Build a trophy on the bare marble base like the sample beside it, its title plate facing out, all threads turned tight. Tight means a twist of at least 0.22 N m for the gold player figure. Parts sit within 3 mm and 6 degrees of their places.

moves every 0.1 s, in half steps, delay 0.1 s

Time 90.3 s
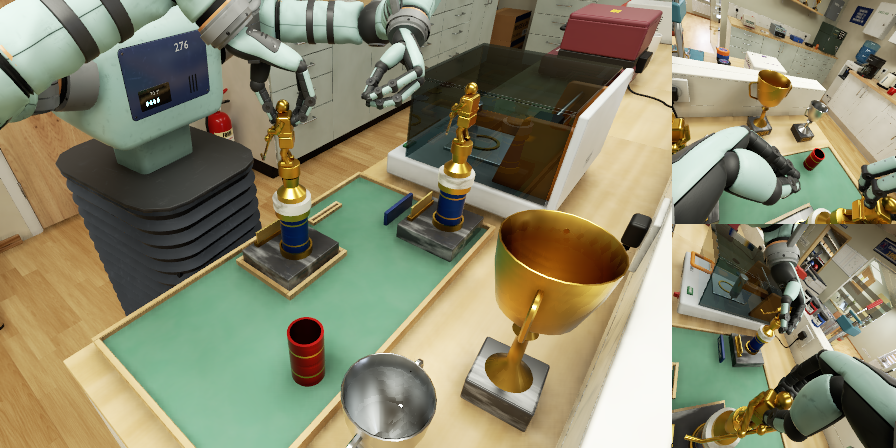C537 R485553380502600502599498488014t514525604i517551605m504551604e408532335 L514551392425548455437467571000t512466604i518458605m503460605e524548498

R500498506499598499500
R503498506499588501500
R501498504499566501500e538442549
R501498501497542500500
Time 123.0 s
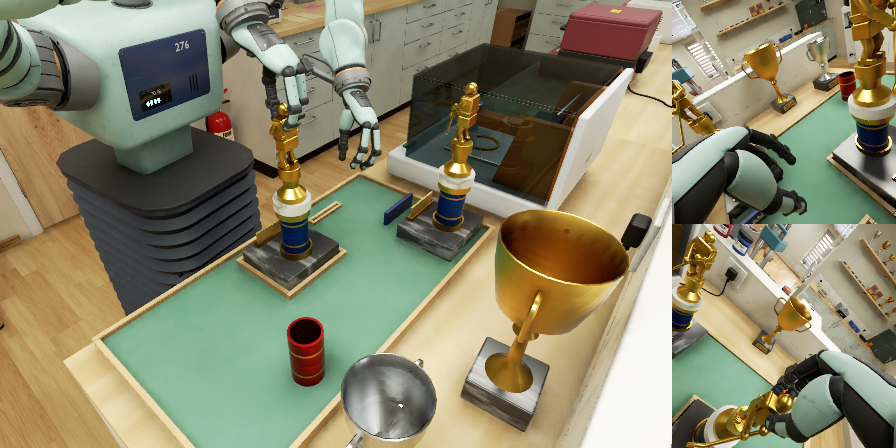C537 R485553380500600500568500427019t508523604i519552605m502557606e414511345 L508585411474594478434500575039t508487606i523436604m499434606e499490488

R494460500t503491500i499510499m501509499 Lt502502499i497497501m503498500
R491446490506500495500t504488500i499518499m501513499 Lt502500499
R485444471512500489500t504485500i499520500m501516499e459510478
R472466442519500483500m501511500 Lt502499500i499501500m501501500
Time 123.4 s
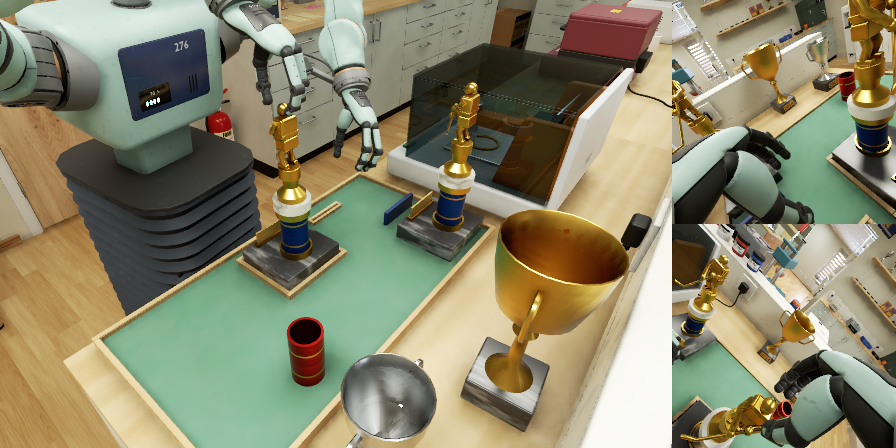C537 R484546379502600502575500434036t510515604i518562605m502565605e410511343 L507585411474594478434500575052t510493605i520429605m502428605e499490488

R461494417524500479500m501505500 Li499501500
R456504405527500476500
R454504407527500476500
R462500424522500480500 Lt501500500i499500501
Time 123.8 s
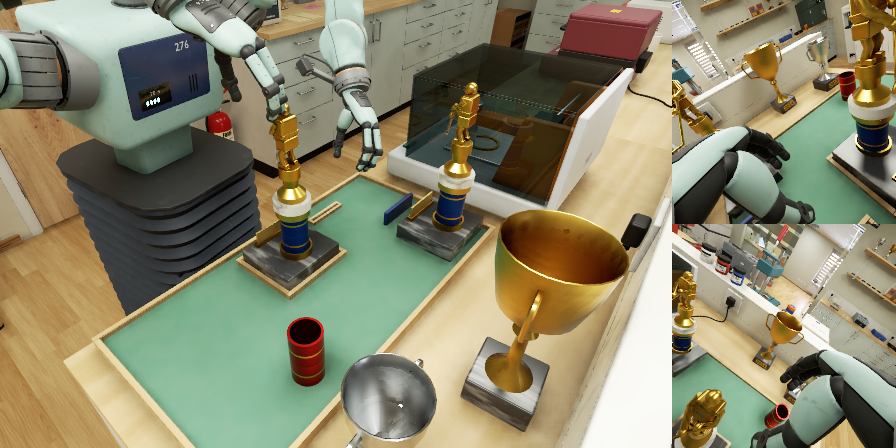C537 R478543363517597520575500434059t512503604i517575605m503576605e389521334 L507585411474594478434500575051t512492605i519429605m503429605e500490488

R473496446516502485500
R486496472509502492500
hold
hold
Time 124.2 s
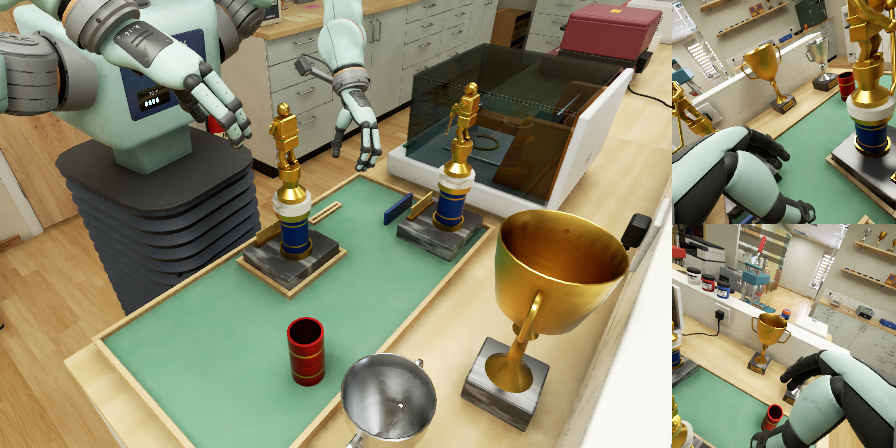C537 R471543350529590532575500433060t512503604i517575605m503576605e372525333 L507585411474594478434500575051t512492605i518429606m503429605e500490488

hold
hold
hold
hold
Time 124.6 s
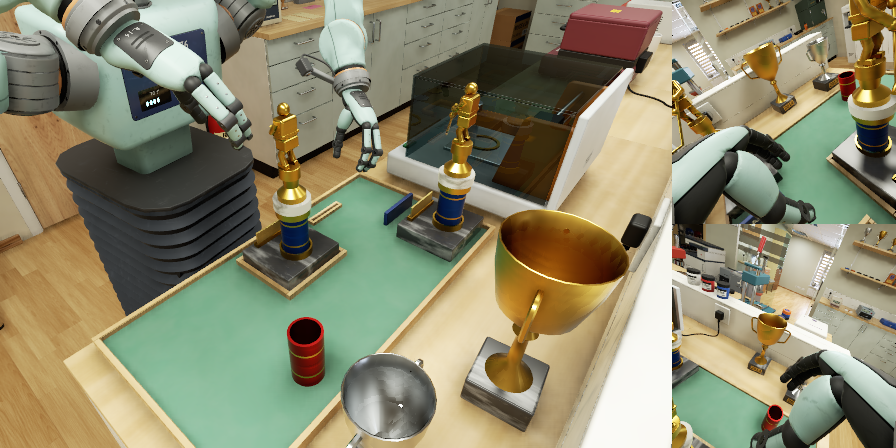C537 R472543350529590532575500433060t512503604i517575605m503576605e372525333 L507585411474594478434500575051t512492605i518429606m503429605e500490488

hold
R501498504
hold
hold
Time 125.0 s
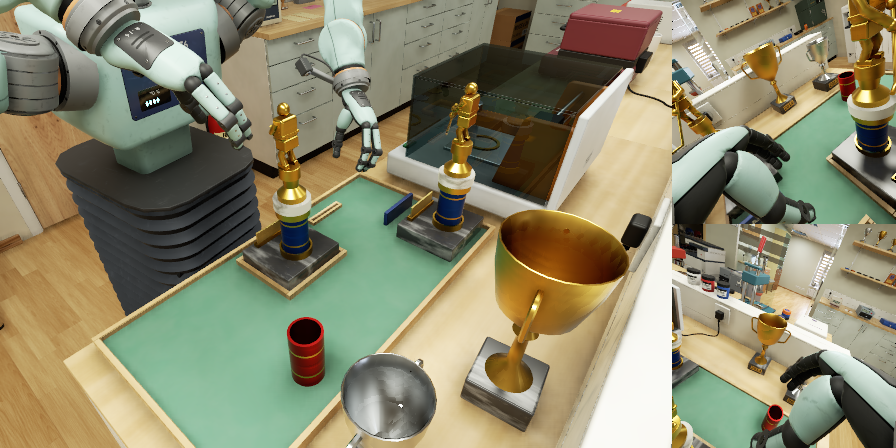C537 R472543350529590532575500433060t512503604i517575605m503576605e372525333 L507585411474594478434500575051t512492605i518429606m503429605e500490488

hold
hold
hold
hold
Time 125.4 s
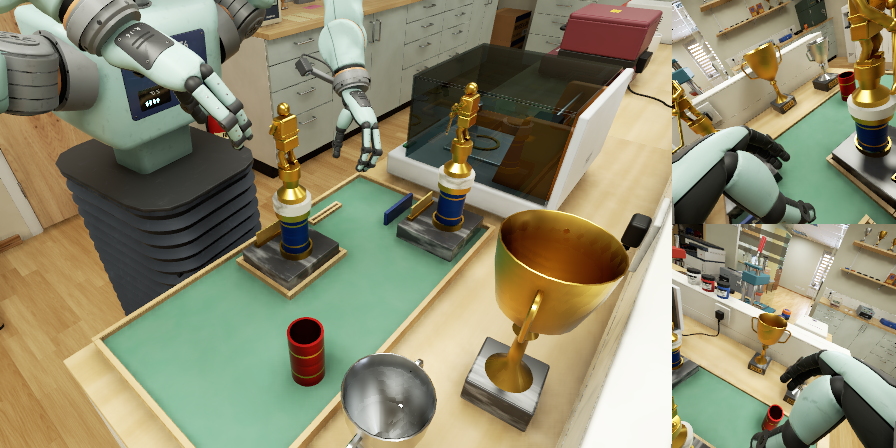C537 R472543350529590532575500433060t512503604i517575605m503576605e373525333 L507585411474594478434500575051t512492605i518429606m503429605e500490488

hold
hold
hold
hold
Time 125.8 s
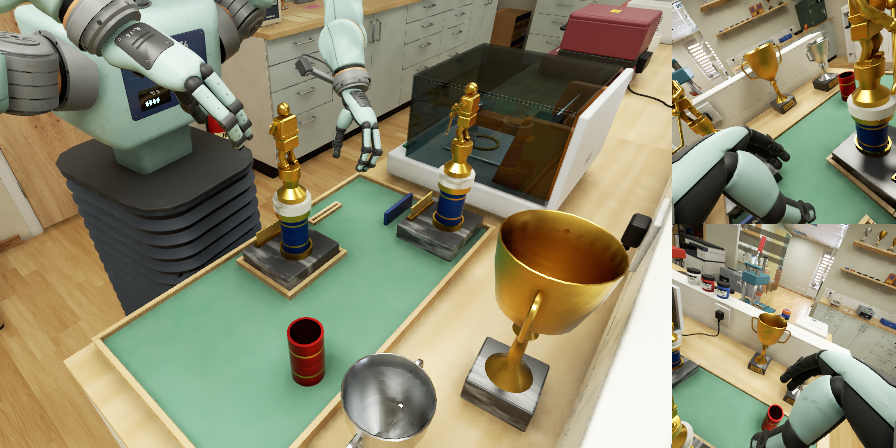C537 R472543350529590532575500433060t512503604i517575605m503576605e373525333 L507585411474594478434500575051t512492605i518429606m503429605e500490488

done
